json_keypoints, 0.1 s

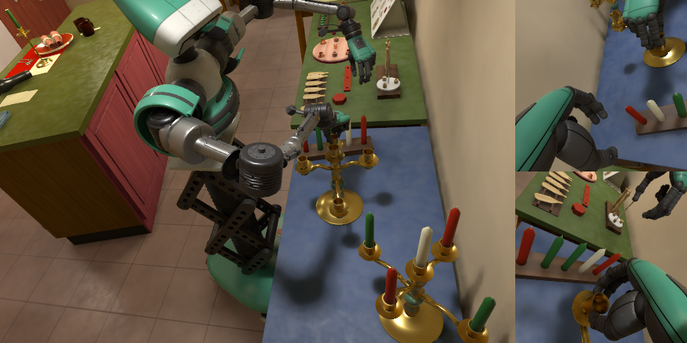R 397 63 202, 2 2 -100, 34 94 2, 23, tips 14 28 124, 23 66 125, 6 66 125, -10 40 59, -21 39 53. L 479 307 275, 0 0 -100, -50 86 0, 42, tips 16 -18 124, 23 -75 125, 6 -75 125, -10 -40 66, -21 -39 60. Base. Camera 503 -862 1022, -29 65 -70, 96 20 -22
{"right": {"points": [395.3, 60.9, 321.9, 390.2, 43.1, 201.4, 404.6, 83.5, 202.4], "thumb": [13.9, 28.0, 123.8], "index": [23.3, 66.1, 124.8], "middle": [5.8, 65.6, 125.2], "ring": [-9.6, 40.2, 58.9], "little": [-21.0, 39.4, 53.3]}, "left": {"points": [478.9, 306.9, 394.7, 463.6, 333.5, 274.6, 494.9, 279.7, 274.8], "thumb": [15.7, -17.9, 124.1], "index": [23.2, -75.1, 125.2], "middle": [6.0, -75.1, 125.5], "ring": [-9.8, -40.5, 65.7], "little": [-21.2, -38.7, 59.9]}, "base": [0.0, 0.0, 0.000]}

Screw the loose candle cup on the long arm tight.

{"right": {"points": [396.0, 61.1, 321.5, 388.5, 52.0, 201.3, 406.8, 73.1, 201.8], "thumb": [15.8, 40.0, 120.8], "index": [22.4, 59.9, 123.1], "middle": [5.8, 58.9, 122.7], "ring": [-9.7, 40.7, 57.2], "little": [-20.6, 39.6, 52.6]}, "left": {"points": [478.7, 306.6, 394.8, 463.5, 333.3, 274.8, 494.7, 279.5, 274.9], "thumb": [15.7, -17.7, 124.0], "index": [23.1, -75.6, 125.2], "ring": [-9.9, -40.6, 65.3], "little": [-20.9, -38.7, 59.9]}}
